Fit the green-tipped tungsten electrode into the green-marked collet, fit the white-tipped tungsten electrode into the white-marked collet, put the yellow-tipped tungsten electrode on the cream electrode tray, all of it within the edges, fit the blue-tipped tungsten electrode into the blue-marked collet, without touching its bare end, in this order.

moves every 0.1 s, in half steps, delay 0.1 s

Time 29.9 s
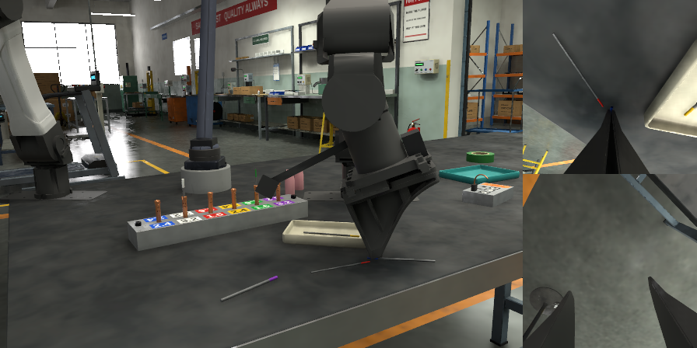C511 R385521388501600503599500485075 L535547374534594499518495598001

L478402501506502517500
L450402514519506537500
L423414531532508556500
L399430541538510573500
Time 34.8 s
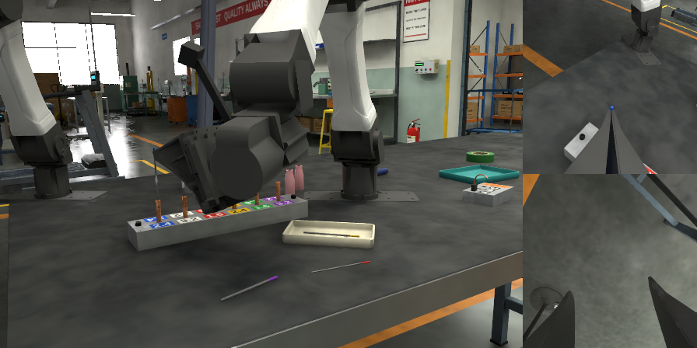C511 R385521388501600503599500485075 L467518394419531549549489587001

L500516502
L501528504500502498500
L503540503
L505552503
L505556503
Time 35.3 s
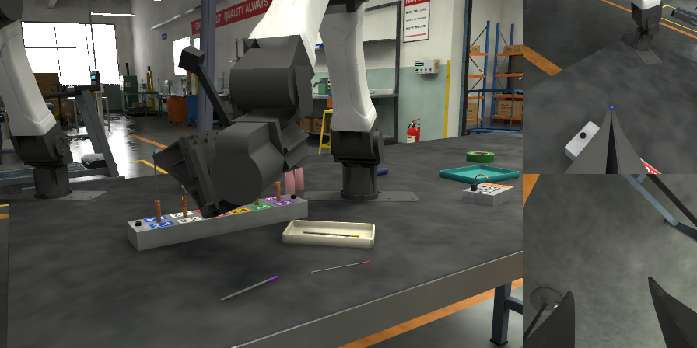C511 R385521388501600503599500485075 L467521394419531549549490587001

L503552505
L503544505
L501534506
hold
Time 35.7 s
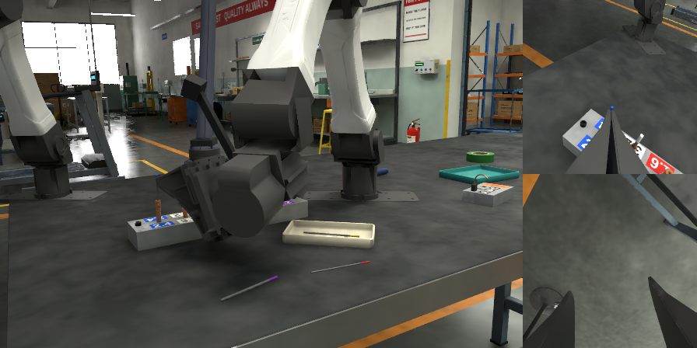C511 R385521388501600503599500485075 L467528394419531550549490587001

L503516503501500496500
hold
hold
L503510503501500496514
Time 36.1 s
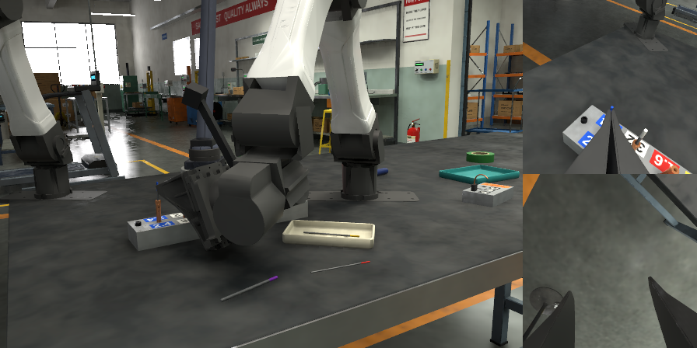C511 R385521388501600503599500485075 L467530394419531549549491587001

hold
hold
hold
L500500502
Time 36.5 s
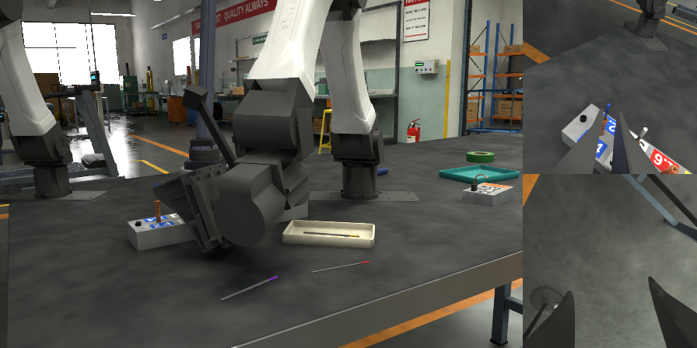C511 R385521388501600503599500485075 L467530394419531549549490587015

L497468497502500500500
L498434490500498502525
L508414484
L522416480497498503500
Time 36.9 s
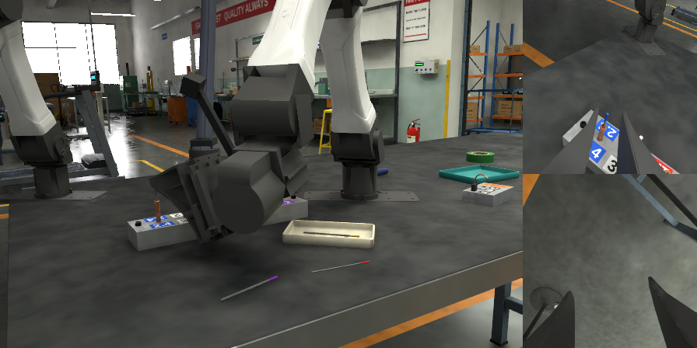C511 R385521388501600503599500485075 L467522393419531549548490587040

L535434473
L538454472500498500500
L532466478
L523478484
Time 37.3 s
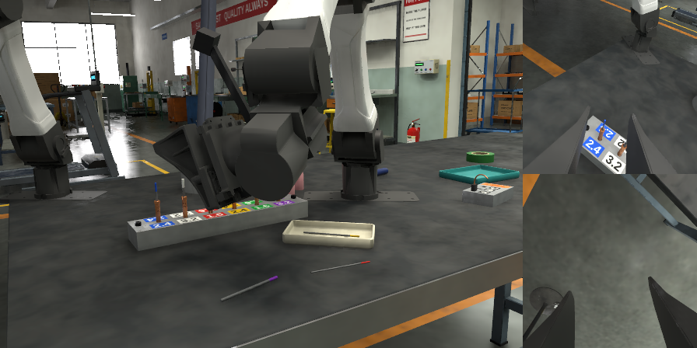C511 R385521388501600503599500485075 L473513389418531548547490588040

L512488491
hold
hold
hold
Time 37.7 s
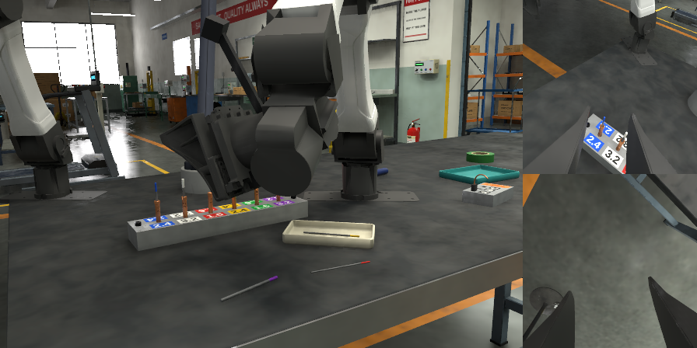C511 R385521388501600503599500485075 L474511388418531548547490587040

hold
hold
hold
hold
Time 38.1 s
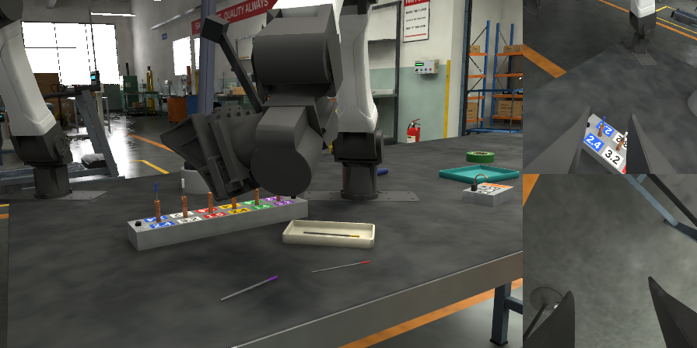C511 R385521388501600503599500485075 L474511388418531548547490587040

hold
hold
hold
hold
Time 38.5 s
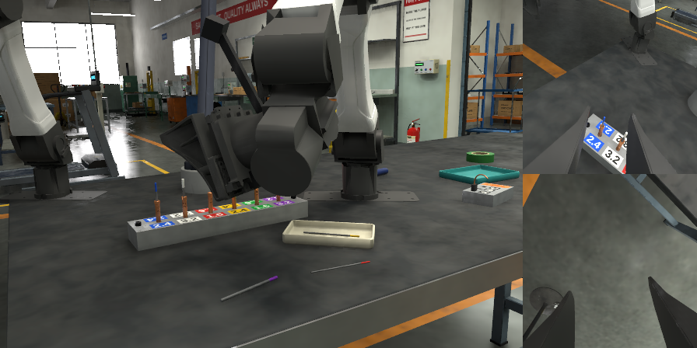C511 R385521388501600503599500485075 L474511388418531548547490587040

done
